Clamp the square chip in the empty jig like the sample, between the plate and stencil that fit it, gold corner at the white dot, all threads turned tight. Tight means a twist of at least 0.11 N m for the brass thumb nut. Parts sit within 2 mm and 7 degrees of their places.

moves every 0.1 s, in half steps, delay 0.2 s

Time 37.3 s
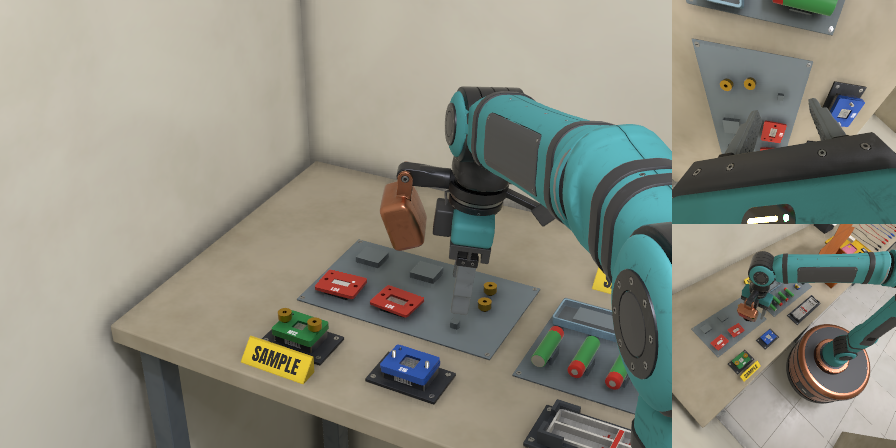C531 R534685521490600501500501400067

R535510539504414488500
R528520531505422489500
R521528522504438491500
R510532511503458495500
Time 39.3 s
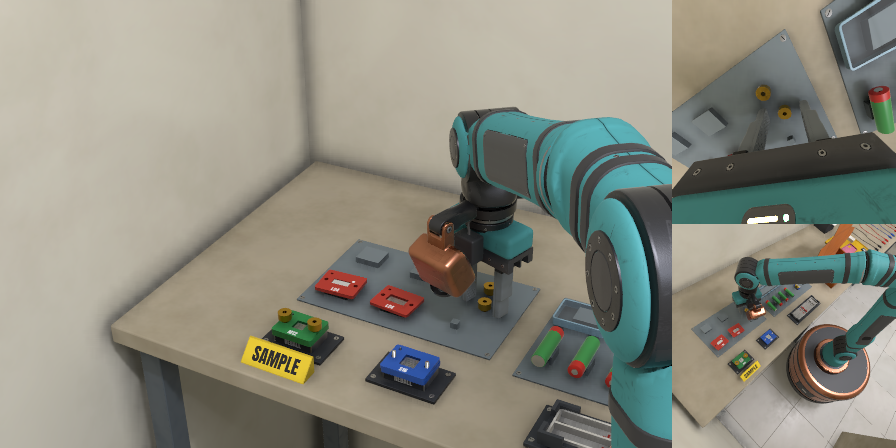C531 R541698530500600500566500425030

hold
hold
R500498497500500500479
hold
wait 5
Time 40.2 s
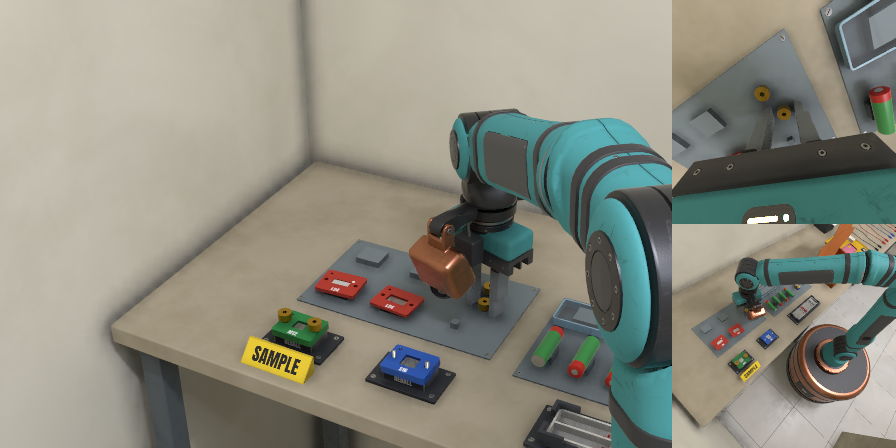C531 R541698529500600500566500425017

hold
R500488500
R500470500500498500500
R497450495500490500500
R493434486500480500500
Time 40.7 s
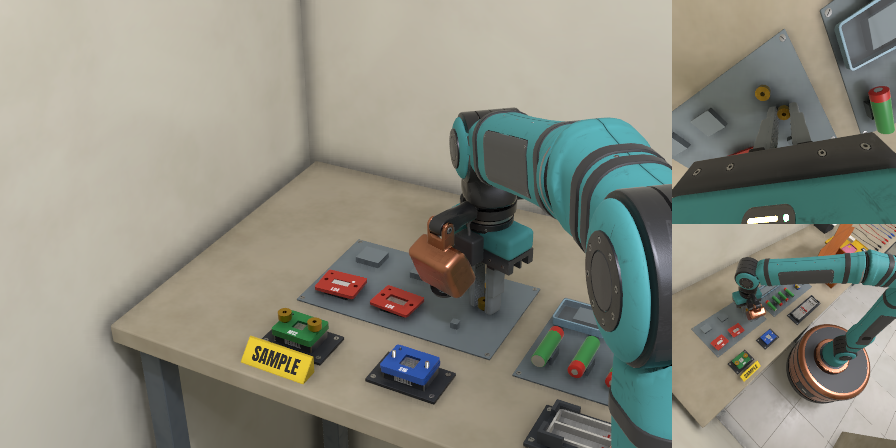C531 R541697530500600500566500425016

R480436466500466500500
R464452437500452500500
R447472413500440500500
R438488398500436500500
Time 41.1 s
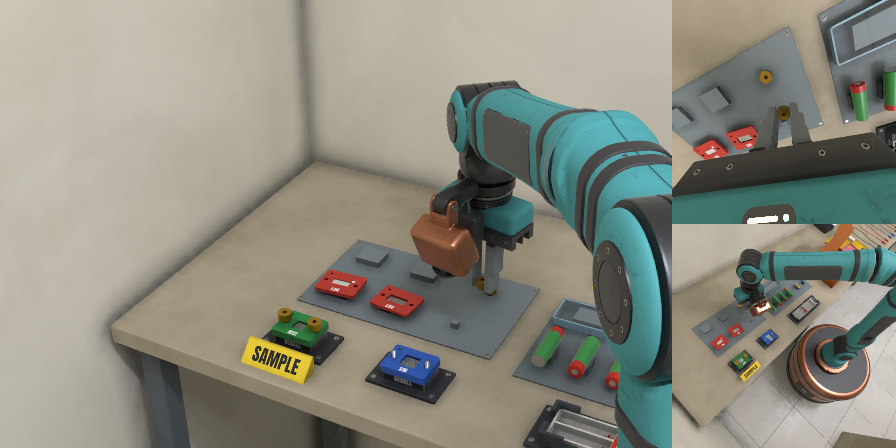C531 R538687525500600500579500438016

R436496396500434500500
R438498395500436500500
R442500400498440501500
R449506410498444501500
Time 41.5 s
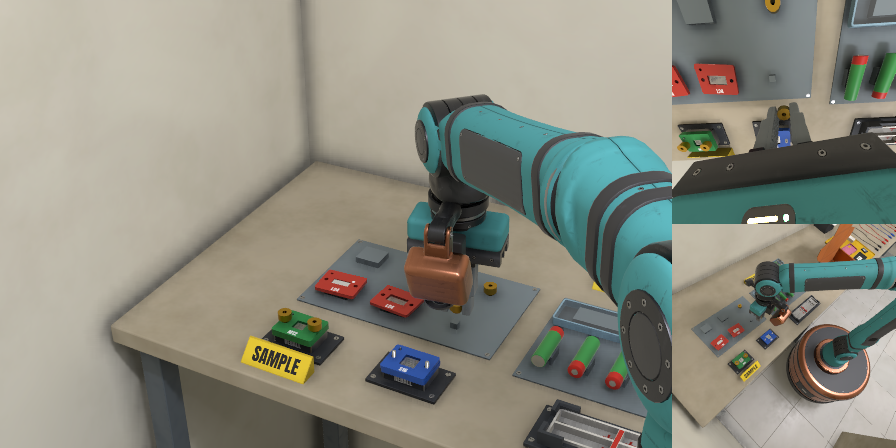C531 R526686505500600501598500479016

R462514434498456500500
R477522462500470502500
R490520484
R498514494
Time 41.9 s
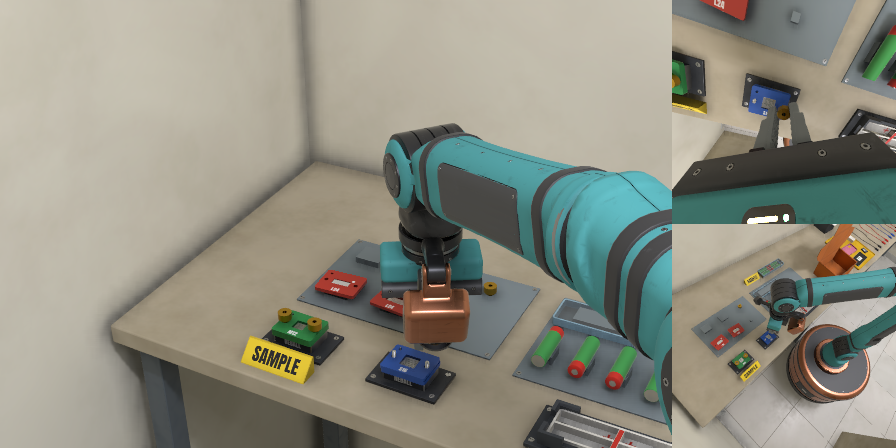C531 R520688494500600500600500502016

R500502498500498500500
hold
hold
hold
